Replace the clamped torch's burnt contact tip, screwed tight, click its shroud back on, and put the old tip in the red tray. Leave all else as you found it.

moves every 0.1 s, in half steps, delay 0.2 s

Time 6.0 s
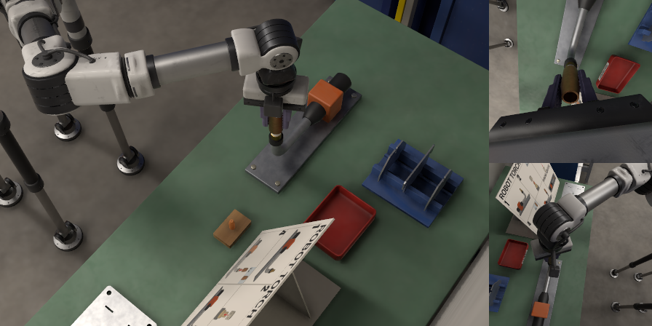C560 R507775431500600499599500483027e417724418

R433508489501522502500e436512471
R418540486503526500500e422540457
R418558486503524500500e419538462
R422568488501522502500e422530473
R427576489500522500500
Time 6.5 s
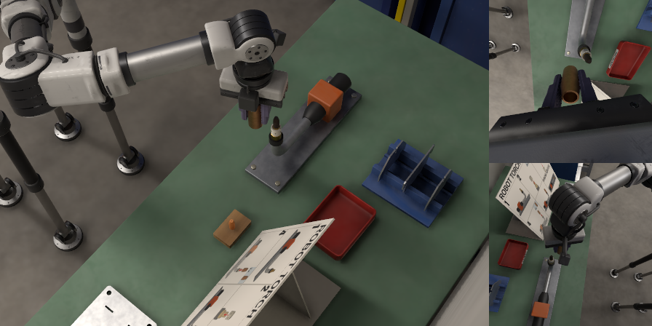C560 R496771429500600500595500470027e405724414

R437582489500522500500
R447588491501522502500
R463594496501522502500
R478594497500520500500
R490584500500512500500
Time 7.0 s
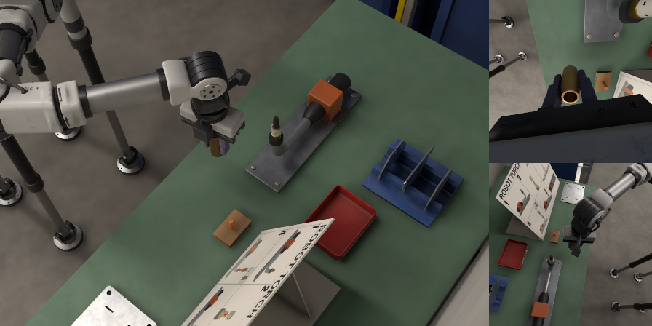C560 R477792426500600500587500451027e387732409

R496570501e505518496
R498548501
R500526500
R501512502
hold
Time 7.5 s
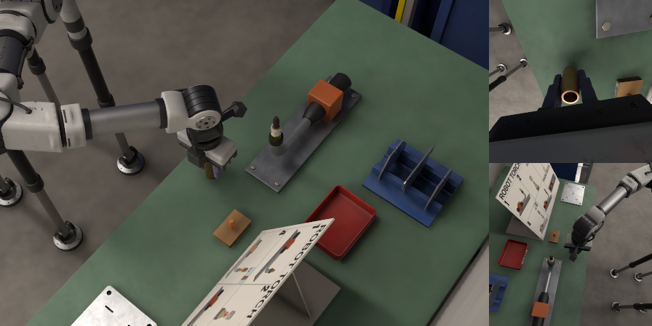C560 R474813425500600500582500443027e385739407

hold
R500502500
R500504500
hold
hold
R500504500500500500517
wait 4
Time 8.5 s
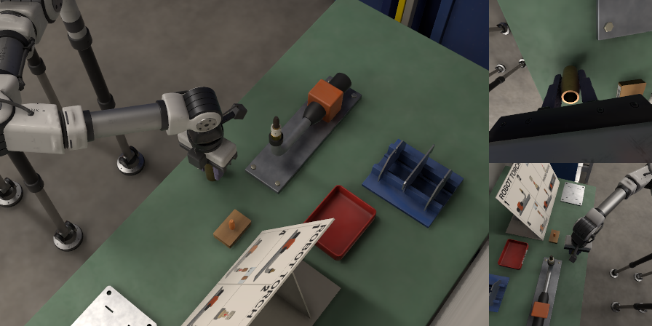C560 R474815425500600499582500443027e386740407

hold
hold
hold
R500480500
R499456498
